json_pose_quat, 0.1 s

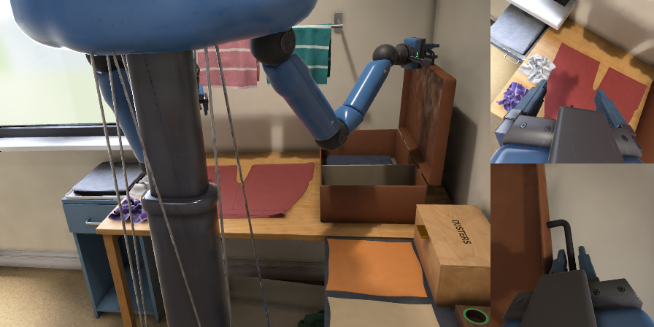R 569 -704 1271, 62 -78 -6, 1 -6 100, 25. L 490 143 1106, 57 21 -80, 34 -94 0, 94. Base. Camera -978 -332 1516, 91 18 -38, 16 -98 -8
{"right": {"position": [0.569, -0.704, 1.271], "rotation": [0.644, 0.690, 0.231, 0.236], "gripper": 0.025}, "left": {"position": [0.490, 0.143, 1.106], "rotation": [0.056, -0.933, -0.166, -0.314], "gripper": 0.094}, "base": [0.000, 0.000, 0.000]}

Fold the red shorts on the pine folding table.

{"right": {"position": [0.565, -0.700, 1.272], "rotation": [0.645, 0.690, 0.231, 0.235]}}
